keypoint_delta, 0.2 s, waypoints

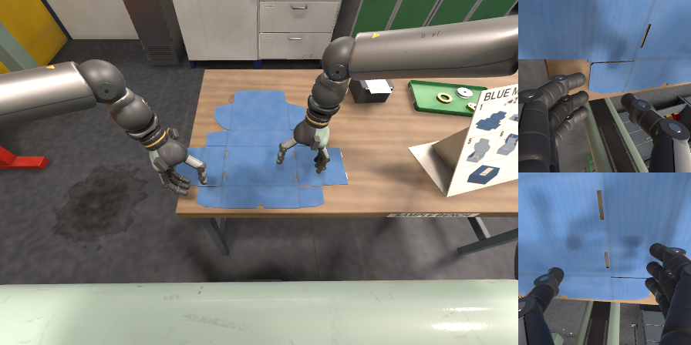R 121 554 386, -15 98 -15, 99 15 -2, 99, tips 0 -59 145, 23 59 146, 0 58 147, -23 58 146. L -182 548 310, 38 90 -23, 92 -37 9, 38, tips 0 29 145, 23 -30 147, 0 -27 147, -23 -27 147. Base. Head -1 58. Camera 609, 0 85 53, 100 0 0

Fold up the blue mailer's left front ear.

R454504523510512519521496521t500499500i500499500m500501500r500500500 L490506487510494514526497517t500498500i500501500m500502500r500502500 B500500500
